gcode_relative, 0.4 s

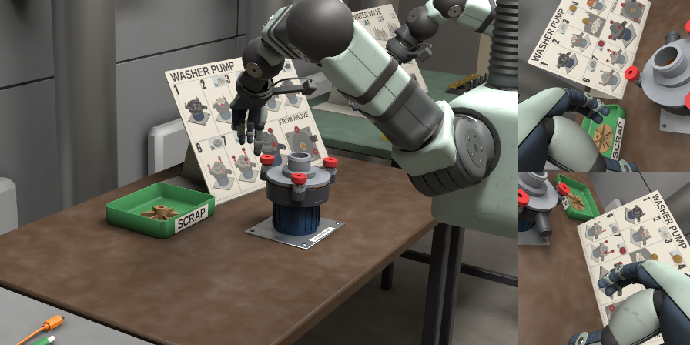R 406 -264 203, -3 3 -100, 87 49 -2, 60, tips 13 3 105, 20 76 106, 5 76 105, -9 34 55. L 460 134 200, 0 -1 -100, -75 66 0, 60, tips 12 -3 104, 20 -76 105, 5 -76 106, -8 -34 55. Base. Camera -331 1405 643, 49 -81 -32, -85 -53 3

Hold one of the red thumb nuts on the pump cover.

T1 G91 G1 X0.0 Y0.5 Z0.1 A0.0 B0.0 C0.0 S59.9
T2 G91 G1 X-28.4 Y86.1 Z5.4 A0.1 B0.1 C6.7 S60.1
